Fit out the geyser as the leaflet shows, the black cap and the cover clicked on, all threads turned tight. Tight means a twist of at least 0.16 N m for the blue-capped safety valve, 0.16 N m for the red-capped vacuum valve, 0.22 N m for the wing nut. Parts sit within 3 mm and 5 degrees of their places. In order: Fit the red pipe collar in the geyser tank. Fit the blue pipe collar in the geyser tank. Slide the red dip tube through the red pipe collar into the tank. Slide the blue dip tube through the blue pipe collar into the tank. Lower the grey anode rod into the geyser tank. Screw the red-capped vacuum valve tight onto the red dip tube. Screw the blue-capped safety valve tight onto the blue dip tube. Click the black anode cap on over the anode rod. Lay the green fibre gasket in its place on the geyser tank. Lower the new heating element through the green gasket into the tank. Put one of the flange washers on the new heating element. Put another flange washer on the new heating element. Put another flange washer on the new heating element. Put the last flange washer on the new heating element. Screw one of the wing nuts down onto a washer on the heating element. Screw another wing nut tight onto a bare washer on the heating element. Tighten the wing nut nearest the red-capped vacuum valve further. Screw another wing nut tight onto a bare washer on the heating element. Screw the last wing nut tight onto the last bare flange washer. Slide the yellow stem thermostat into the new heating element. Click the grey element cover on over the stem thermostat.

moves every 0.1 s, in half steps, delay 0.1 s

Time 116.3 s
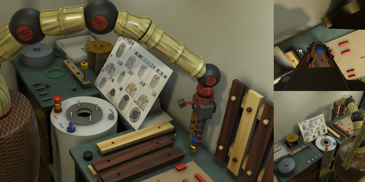C533 R569719518501600500524500403028e474604516

R392474522501418502500
R390478524499422503500
R390482524499424503500
R390484524499426503500
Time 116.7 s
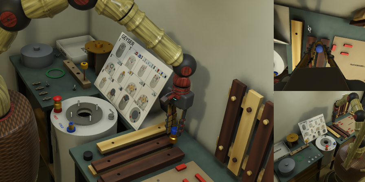C533 R547714523501600500574499433028e461587518

R390486524499428503500
R390484524501428502500
R390486524501430502500
R389486522499432503500
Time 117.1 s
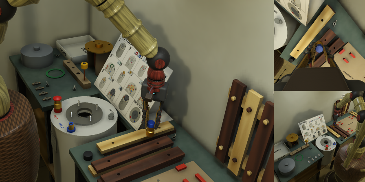C533 R524712528501600500598499480028e447574521

R390488524499430503500
R390488524501430502500
R390488524501432502500
R390488524501432502500
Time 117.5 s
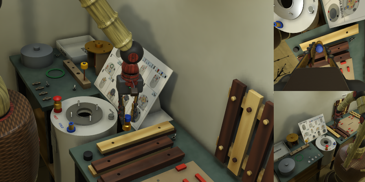C533 R501710533501600500595499530028e432565522

R389490522499430503500
R391490521499428503500
R392492522501428502500
R391496521501428502500
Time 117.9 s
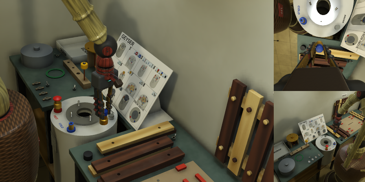C533 R478709538501600499568500573028e417558524

R392500520501426502500
R395504520501426502500
R412510517501434502500
R433512513501444502500
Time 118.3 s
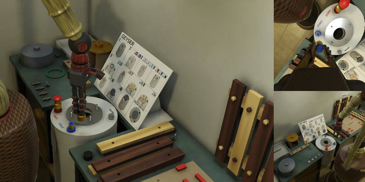C533 R456710543501600500522500598028e402554523

R458514507499460503500
R476514503501474502500
R488512500501484502500
R493506497500492500500
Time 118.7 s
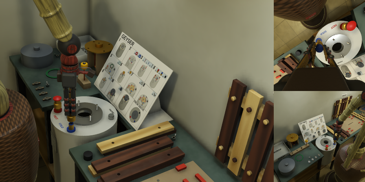C533 R448714545500600500495500600028e399554524

R498502497500496500500
hold
R499498498
hold
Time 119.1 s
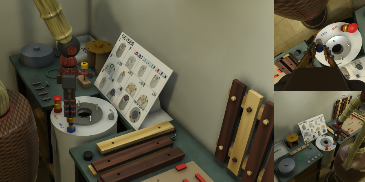C533 R447715545500600500492500600028e400555525

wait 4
R501498494
hold
hold
hold
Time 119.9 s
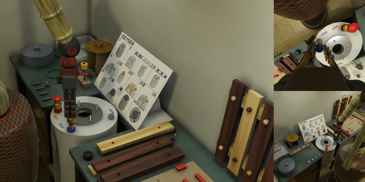C533 R448715544500600500492500600028e401555525

R500500496
R500504496
R500506496
R499504498
R499504498
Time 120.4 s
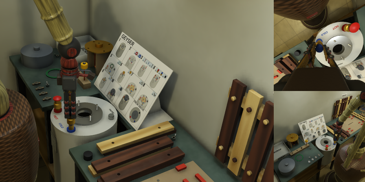C533 R448716544500600500492500600028e402555525

R499504498
R499504498
R499504498
R498504497
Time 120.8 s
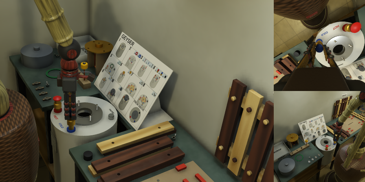C533 R448718544500600500492500600028e404556526

R498504497500508500500
R499502498500548500500
R499500498500594500500
R499500498500618500500
